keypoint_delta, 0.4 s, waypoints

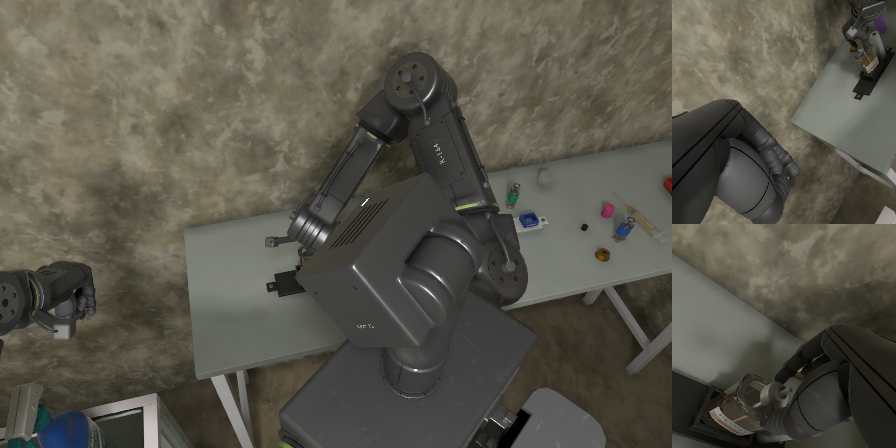R -53 893 668, 1 100 0, -1 0 100, 15, tips 15 20 104, 14 58 106, 5 37 53, -8 36 47, -18 35 43. L -345 647 372, 0 100 0, -15 0 -99, 0, tips 17 -37 67, 14 -40 105, 5 -37 63, -8 -34 56, -18 -33 50. Base. Camera 1902, 0 78 63, 100 0 0

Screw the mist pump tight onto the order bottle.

R501500500530500506475501493t498497500i500504499m500500507r500499504l500499505 L501500501500499498500500498t500500500i500500501m500500501r500500500l501500500 B500500500
